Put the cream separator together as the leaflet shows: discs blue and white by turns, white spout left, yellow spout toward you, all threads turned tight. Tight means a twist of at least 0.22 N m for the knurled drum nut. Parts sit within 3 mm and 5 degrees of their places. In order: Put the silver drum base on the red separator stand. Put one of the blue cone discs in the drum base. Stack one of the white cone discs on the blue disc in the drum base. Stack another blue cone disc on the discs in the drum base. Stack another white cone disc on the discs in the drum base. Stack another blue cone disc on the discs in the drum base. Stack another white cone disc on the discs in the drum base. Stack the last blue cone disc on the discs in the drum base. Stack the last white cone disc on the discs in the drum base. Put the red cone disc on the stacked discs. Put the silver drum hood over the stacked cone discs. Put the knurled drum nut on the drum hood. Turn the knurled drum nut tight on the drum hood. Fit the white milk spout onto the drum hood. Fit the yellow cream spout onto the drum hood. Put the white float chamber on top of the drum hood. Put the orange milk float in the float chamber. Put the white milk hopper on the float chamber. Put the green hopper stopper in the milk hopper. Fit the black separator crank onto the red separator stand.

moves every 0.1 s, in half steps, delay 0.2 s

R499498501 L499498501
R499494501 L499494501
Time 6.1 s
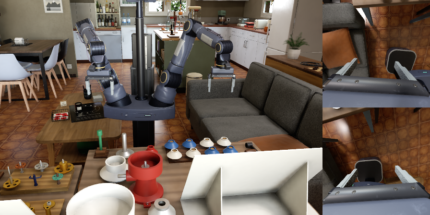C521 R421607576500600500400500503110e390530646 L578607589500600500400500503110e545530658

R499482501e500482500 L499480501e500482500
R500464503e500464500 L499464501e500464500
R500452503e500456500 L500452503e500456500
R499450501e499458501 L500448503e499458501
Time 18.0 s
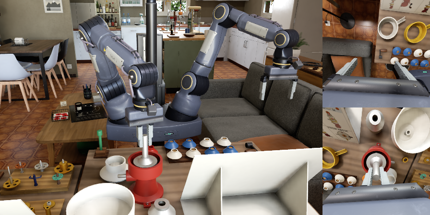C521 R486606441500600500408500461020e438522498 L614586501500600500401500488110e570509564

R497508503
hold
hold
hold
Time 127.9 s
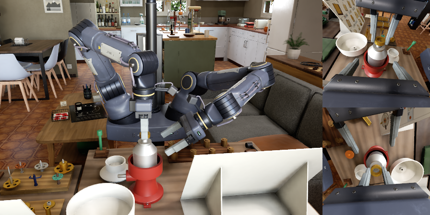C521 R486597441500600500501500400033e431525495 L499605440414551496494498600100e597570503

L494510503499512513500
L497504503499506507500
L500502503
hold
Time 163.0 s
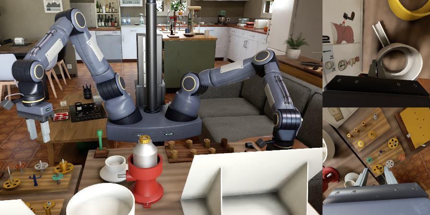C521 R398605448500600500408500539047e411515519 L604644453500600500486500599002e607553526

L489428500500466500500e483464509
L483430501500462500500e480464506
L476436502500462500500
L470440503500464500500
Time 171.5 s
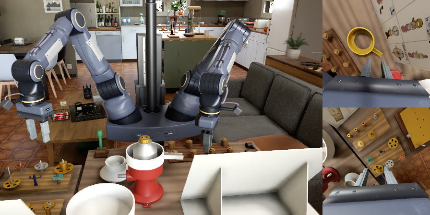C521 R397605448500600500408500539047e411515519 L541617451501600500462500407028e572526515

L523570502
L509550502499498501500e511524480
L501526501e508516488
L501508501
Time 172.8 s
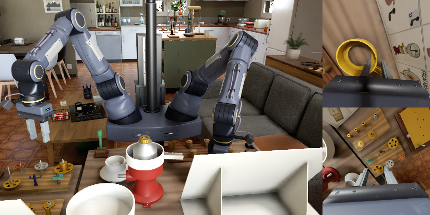C521 R397605448500600500408500539047e411515519 L551643450500600500466500406028e576537507

L501512501
hold
hold
L499498501500500500472
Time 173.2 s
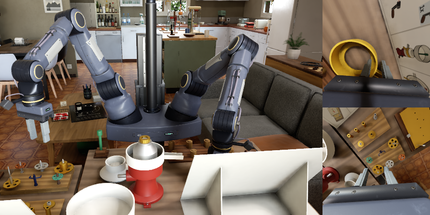C521 R397605448500600500408500539047e411515519 L551647450500600500466500406028e576538505

hold
hold
hold
hold
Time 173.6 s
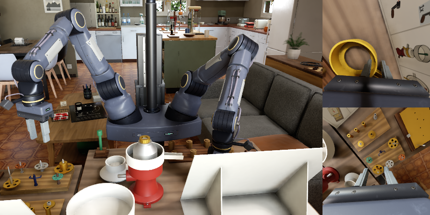C521 R397605448500600500408500539047e411515519 L551647450500600500466500406012e576538505

hold
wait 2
L501480501
L501458501500502500500
L499440501500516500500
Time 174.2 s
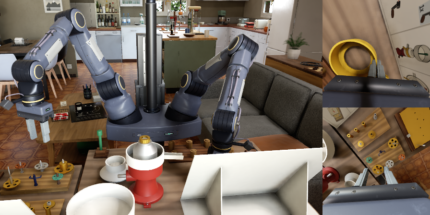C521 R397605448500600500408500539047e411515519 L551647450500600500466500406002e576538505

L494432503500528500500
L490430502500534500500e508482524
L487432502500538500500
L483436503500538500500
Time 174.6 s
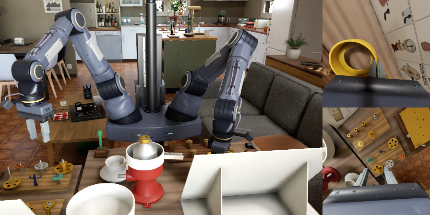C521 R397605448500600500408500539047e411515519 L550634450500600500453500412002e577532512

L476442502500536500500
L472442501500536500500
L466446501501536499500
L462450503500536500500
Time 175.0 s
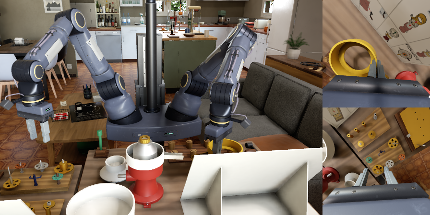C521 R397605448500600500408500539047e411515519 L545620450500600500430500429002e576528515

L456452503500538500500
L451456503500536500500
L445458504500536500500
L441462505500538500500
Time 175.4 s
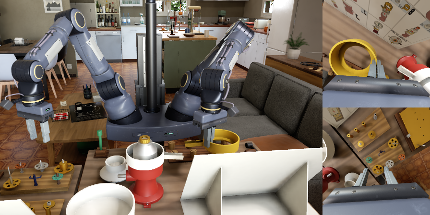C521 R397605448500600500408500539047e411515519 L537610451500600500413500451002e573526516

L439466504500536500500e481508480
L434466504500536500500
L434468504500536500500
L434468504500538500500
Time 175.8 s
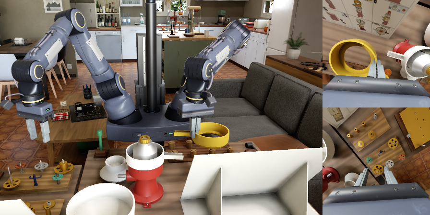C521 R397605448500600500408500539047e411515519 L525602451500600500403500474002e570527513

L434466504500538500500
L431466504500536500500
L434468504500536500500
L434468504500538500500
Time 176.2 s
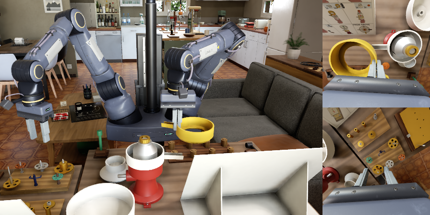C521 R397605448500600500408500539047e411515519 L508595451500600500400500506002e560528508

L434466504500538500500
L434466504500536500500e454514476
L435468505499536501500e452514478
L439476504499536501500e453514481
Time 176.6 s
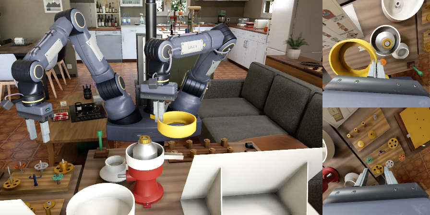C521 R397605448500600500408500539047e411515519 L493588452501600500406500534002e551530503

L445486504499536499500
L456502503499536499500
L466516504500536500500
L480528504499532501500
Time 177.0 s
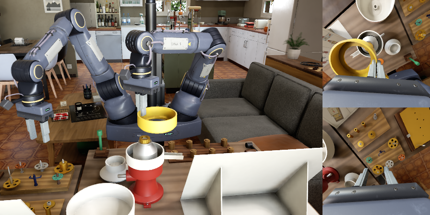C521 R397605448500600500408500539047e411515519 L480584452501600500419501558002e541533499

L492534503499526501500
L499524501500516500500
L501510501500508500500
hold
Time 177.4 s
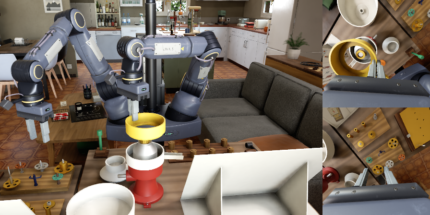C521 R397605448500600500408500539047e411515519 L476590452500600500434500575002e540535497

hold
hold
L500512503500498500500
L500528503
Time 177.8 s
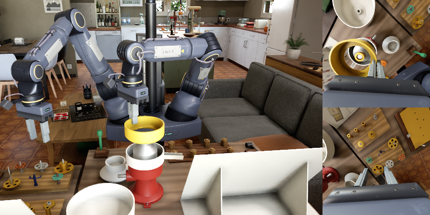C521 R397605448500600500408500539047e411515519 L476591452500600500435500576002e540536497

L503546503
L503552503e506520484
L503546503
L501534501
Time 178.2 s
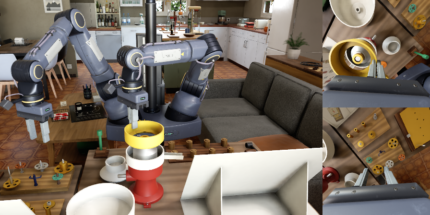C521 R397605448500600500408500539047e411515519 L476599452500600500435500576002e541538495

L501524501
L503518503
hold
hold
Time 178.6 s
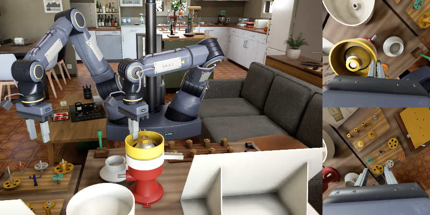C521 R397605448500600500408500539047e411515519 L476606452500600500435500576002e542540493

L500500503500500500500
hold
L500500503500500500512
hold
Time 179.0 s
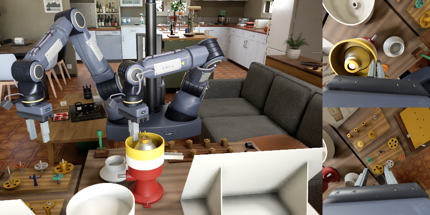C521 R397605448500600500408500539047e411515519 L476607452500600500435500576002e542540493

hold
hold
hold
hold
hold
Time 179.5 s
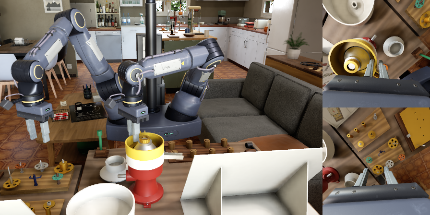C521 R397605448500600500408500539047e411515519 L475607452501600500435500576014e542540493

hold
R520504508500496500540 L503478503
R540514515500492500540 L506456503500498500500
R563522523500486500540 L516434504500492500500
R582530529500482500540 L533426509500486500500
R592534533499480501540 L561448516499484501500e551470528
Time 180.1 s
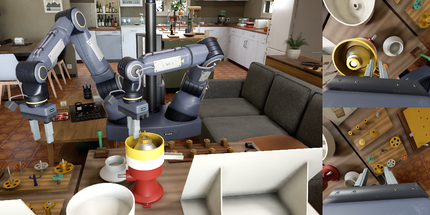C521 R403608450500600500406500535047e412514521 L476601452501600500434500575014e542537496

R596534534499480501535 L590480521500482500500e576474532
R596534534500480500500 L603502521500482500500e582476538
R596536534501480499500 L601510523500484500500e580478544
R596536534501480499500 L603514524500486500500e574482547
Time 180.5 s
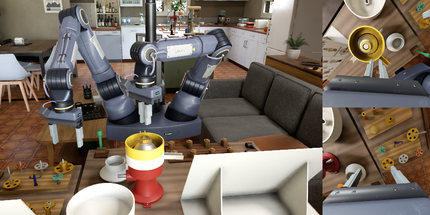C521 R423615457500600500402500521098e415513522 L491592455500600500425500566014e556531503

R596536534500480500500 L604514523500484500500e570482551
R592536533499480499500 L601512523500484500500e562484554
R586536531499482499500 L599514523501486499500
R560540523500484500500 L599514523501486499500
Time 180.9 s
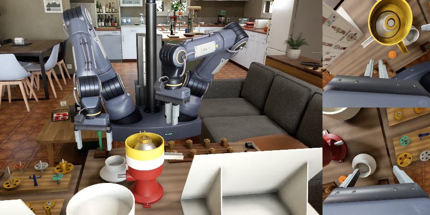C521 R444624465500600500400500505100e421513517 L514595460500600499417500556014e572526515

R536542514500486500500 L601514523500484500500
R516528506 L597516522500484500500
R503510503 L587520521500486500500
L554528515500488500500
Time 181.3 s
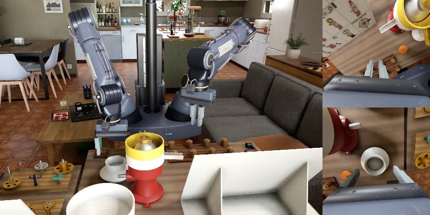C521 R455633469500600500400500494100e426515511 L536599465500600499411500546014e581523529

L526532507501492499500
L509520502501496499500
hold
hold
